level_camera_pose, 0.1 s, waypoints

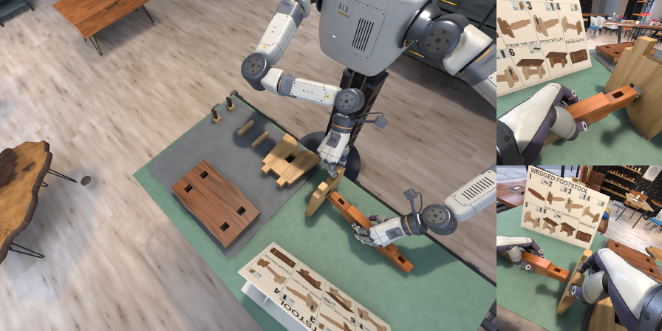R 215 762 367, 24 94 -23, -69 -1 -72, 11, tips 15 29 124, 16 65 124, 6 45 63, -10 43 56, -22 42 51. L 289 885 228, -39 79 47, 78 0 63, 24, tips 15 -26 124, 22 -65 126, 4 -65 125, -12 -64 121, -28 -63 109. Base. Camera 946, -9 88 46, 100 10 0
R554691342524594477431499428011t500500500i500500500m500500500r500500500l500500500 L572721307461579547578500563024t500500500i500500500m500500500r500500500l500500500 B500500500

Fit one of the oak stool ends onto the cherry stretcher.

R553691342524594477431500428000t505539482i507462480l501499501 L572721307461579547577500563010t502460481i499524491m500510496r501506498l501502500
